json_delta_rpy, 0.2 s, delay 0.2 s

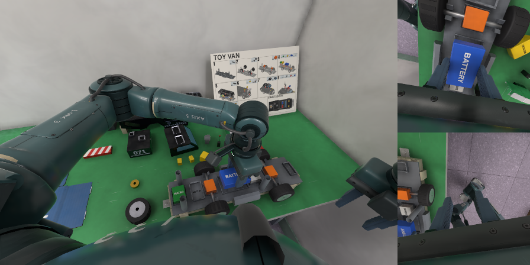R 304 -263 154, 2 0 -100, -66 -76 -1, 42. L 365 -16 91, 0 -1 -100, 87 50 0, 49. Base. Head 16 46. Camera 107 22 509, 67 19 -72, 27 -96 0

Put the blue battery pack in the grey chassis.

{"left": {"position": {"x": 0.4, "y": 0.3, "z": -9.0}, "grip": 0.36}}
